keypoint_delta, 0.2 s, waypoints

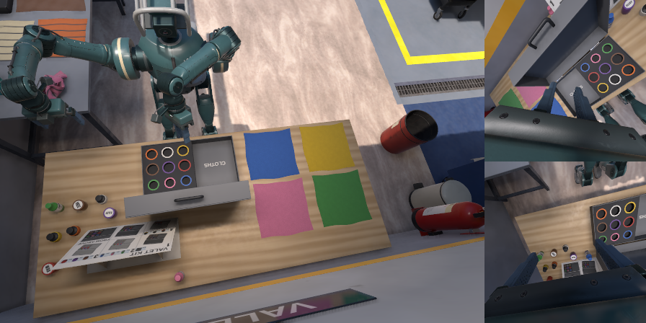R -561 854 409, 0 100 0, 98 0 18, 110. L -132 836 366, 11 90 -43, -65 39 65, 34. Base. Camera 1287, 9 94 32, 99 -10 0

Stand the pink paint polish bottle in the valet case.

R500500500 L511517477499494482489485478 B500500500
